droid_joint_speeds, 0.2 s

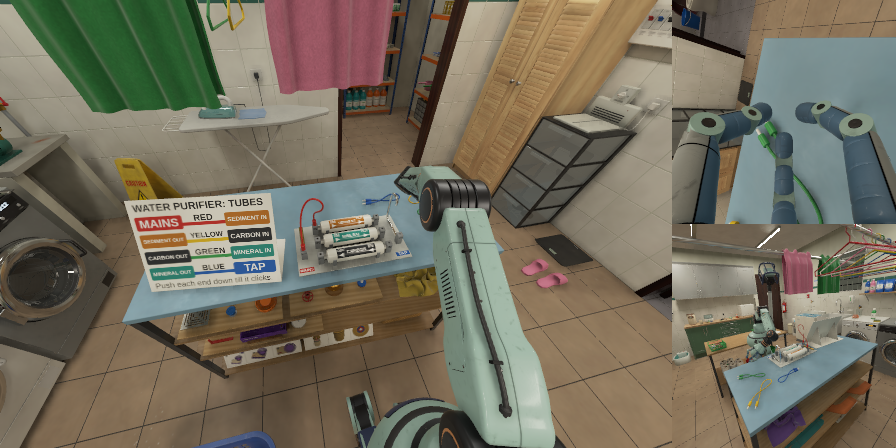R joints 15 59 58 -52 74 -60, 547 -356 89, -30 -73 -62, 24 57 -79, 26, tips 0 -21 147, 18 11 147, -18 11 146. Torso joints 293. Base. Head -12 46. Camera 49 195 686, 68 -14 -72, -20 -98 0

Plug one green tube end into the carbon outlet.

[0.00, -0.02, 0.04, 0.00, -0.01, 0.02, 0.81, 0.000, 0.000, 0.000, 0.000, 0.000, 0.000, 0.000, 0.000, 0.000, 0.000, 0.240, -0.104, 0.01, 0.00, 0.00]
